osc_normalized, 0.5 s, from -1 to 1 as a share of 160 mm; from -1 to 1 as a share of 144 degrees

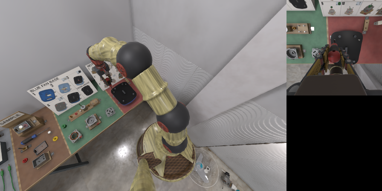R 617 290 1052, 0 0 -100, 42 -91 0, 30. Camera 41 174 1704, 47 -16 -87, -32 -95 0

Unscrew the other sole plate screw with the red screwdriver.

[0.016, 0.021, -0.004, 0.002, 0.002, -0.449, 0.98]
